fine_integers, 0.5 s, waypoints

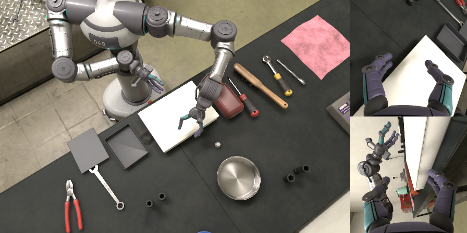R 212 228 62, 42 89 -17, -7 -16 -99, 60, tips 0 -36 96, 8 35 97, -8 35 97. L 371 362 79, 65 -28 -71, -15 -96 24, 52, tips 0 32 96, 8 -31 97, -8 -31 97. Camera 651 369 965, -34 -7 -94, -19 98 0
21249,22819,6154,-17127,3824,-3205,5982,0,-3599,9619,760,3506,9664,-760,3520,9706,37063,36224,7901,26692,-763,10262,5188,0,3203,9614,760,-3100,9682,-760,-3131,9683

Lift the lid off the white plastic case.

22304,23974,5261,-17128,3824,-3205,6073,0,-3607,9619,760,3495,9665,-760,3550,9703,37150,36089,5381,26692,-764,10262,5237,0,3228,9613,760,-3114,9681,-760,-3104,9683
